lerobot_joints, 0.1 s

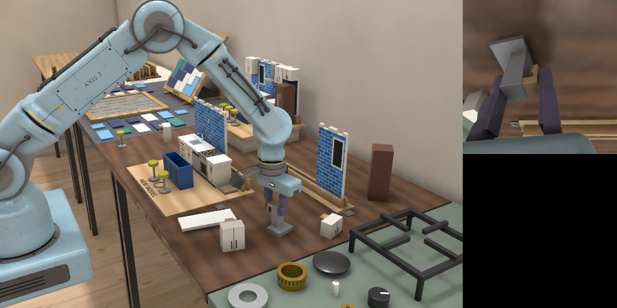R joints 12 48 -4 94 -6 45 -43, 601 -136 57, 0 1 -100, -22 98 1, 33. Torso joints 583. Base. Camera 88 -906 568, 44 82 -38, 88 -48 -2
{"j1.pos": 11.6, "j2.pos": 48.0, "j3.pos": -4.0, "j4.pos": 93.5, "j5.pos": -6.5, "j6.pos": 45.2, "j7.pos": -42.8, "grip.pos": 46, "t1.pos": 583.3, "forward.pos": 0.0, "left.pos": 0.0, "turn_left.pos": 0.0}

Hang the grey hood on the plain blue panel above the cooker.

{"j1.pos": 11.6, "j2.pos": 47.8, "j3.pos": -4.0, "j4.pos": 93.6, "j5.pos": -6.5, "j6.pos": 45.4, "j7.pos": -42.8, "grip.pos": 35, "t1.pos": 583.3, "forward.pos": 0.0, "left.pos": 0.1, "turn_left.pos": 0.0}
